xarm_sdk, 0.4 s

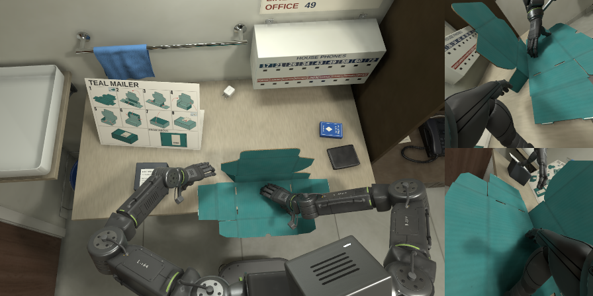R 386 -42 800, -1 -2 -100, 68 74 -2, 81, tips 13 -32 89, 17 110 90, 5 113 90, -11 111 87, -26 105 70. L 473 256 870, 0 0 -100, -42 91 0, 81, tips 13 31 89, 18 -110 90, 3 -111 91, -11 -110 88, -26 -106 69. Base. Camera 110 182 2052, 39 -2 -92, -7 -100 -1
right.set_servo_cartesian([385.9, -41.6, 799.6, -178.8, 0.4, 137.5])
right.set_gripper_position(850)
right.move_thumb(13.0, -31.6, 88.7)
right.move_index(16.6, 109.6, 90.4)
right.move_middle(5.3, 112.8, 89.6)
right.move_ring(-10.7, 110.8, 87.3)
right.move_little(-25.9, 104.8, 70.3)
left.set_servo_cartesian([473.1, 255.8, 870.2, 179.9, 0.0, -155.1])
left.set_gripper_position(850)
left.move_thumb(12.7, 30.9, 89.0)
left.move_index(18.0, -110.1, 89.8)
left.move_middle(3.2, -110.6, 90.6)
left.move_ring(-10.9, -110.5, 88.1)
left.move_little(-26.0, -105.6, 69.3)
base.move(0.0, 0.0, 0.0)

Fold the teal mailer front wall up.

right.set_servo_cartesian([390.7, -50.8, 793.8, -174.8, 0.4, 142.5])
right.move_thumb(13.1, -31.7, 88.5)
right.move_index(17.3, 109.3, 90.3)
right.move_middle(-0.2, 91.8, 98.6)
right.move_ring(-10.6, 110.1, 88.0)
right.move_little(-26.2, 105.4, 69.1)
left.set_servo_cartesian([426.4, 242.8, 848.2, 180.3, -0.5, -155.4])
left.move_thumb(12.4, 31.7, 89.1)
left.move_index(18.7, -110.0, 90.0)
left.move_middle(3.3, -110.8, 90.5)
left.move_ring(-10.6, -110.9, 88.1)
left.move_little(-25.8, -105.9, 69.0)
base.move(0.1, 0.0, 0.0)
